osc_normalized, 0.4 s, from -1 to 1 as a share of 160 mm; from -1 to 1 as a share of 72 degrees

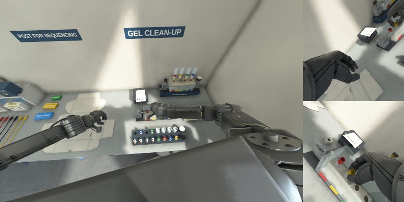R 461 -114 869, 4 2 -100, 100 4 4, 10, tips 12 28 104, 20 50 106, 5 50 105, -9 35 48, -18 35 44. L 411 197 980, 0 0 -100, -96 29 0, 12, tips 12 -27 105, 20 -52 105, 6 -51 105, -8 -34 55, -18 -33 50. Base. Head -14 56. Camera 121 -16 1531, 54 -14 -83, -24 -97 0

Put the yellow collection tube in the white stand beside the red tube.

[0.000, 0.000, 0.098, 0.000, 0.000, 0.000, 0.62, -0.004, -0.061, 0.013, 0.006, 0.045, 0.008, 0.001, 0.038, 0.006, 0.000, 0.000, 0.000, 0.000, 0.000, 0.000, 0.000, 0.000, 0.000, 0.000, 0.000, 0.000, 0.69, 0.000, 0.000, 0.000, 0.000, 0.000, 0.000, 0.000, 0.000, 0.000, 0.000, 0.000, 0.000, 0.000, 0.000, 0.000, 0.000, 0.000, 0.000, 0.000, 0.000]
